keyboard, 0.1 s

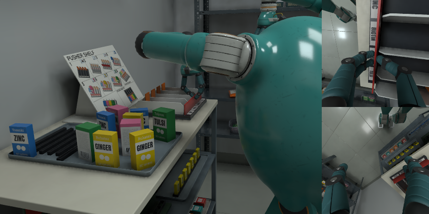R 411 153 1334, 0 100 1, -86 1 -51, 126, tips 0 -75 146, 12 74 147, -12 74 147. L 129 339 1389, 12 99 -9, -94 14 32, 3, tips 0 11 144, 12 -9 147, -12 -10 146. Base. Camera 400, -1 27 96, 100 4 0

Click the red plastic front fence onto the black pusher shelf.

L> r6 z17 thumb 0 11 1 index 0 -11 0 middle 0 -9 1
